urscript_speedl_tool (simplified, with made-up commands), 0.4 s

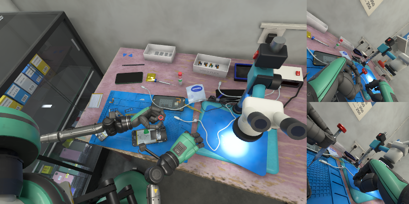R 61 646 215, 49 79 37, 56 -61 56, 0, tips 13 40 124, 22 48 125, 4 50 125, -12 51 122, -28 53 109. L -46 598 272, 89 13 -44, -44 0 -90, 0, tips 18 -37 106, 19 -54 108, 6 -46 62, -10 -43 56, -22 -42 51. Camera 694, -13 84 52, 99 15 0

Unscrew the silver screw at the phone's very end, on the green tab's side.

right: speedl(in_tool([0.000, 0.000, 0.000, 0.00, 0.00, 0.00]), a=5)
right: rq_move(254)
right: set_thumb([0.000, 0.000, 0.000])
right: set_index([0.000, 0.000, 0.000])
right: set_middle([0.000, 0.000, 0.000])
right: set_ring([0.000, 0.000, 0.000])
right: set_little([0.000, 0.000, 0.000])
left: speedl(in_tool([-0.001, 0.009, -0.001, -0.69, -0.02, 0.09]), a=5)
left: rq_move(253)
left: set_thumb([0.000, 0.000, 0.000])
left: set_index([0.000, 0.000, 0.000])
left: set_middle([0.000, 0.000, 0.000])
left: set_ring([0.000, 0.000, 0.000])
left: set_little([0.000, 0.000, 0.000])
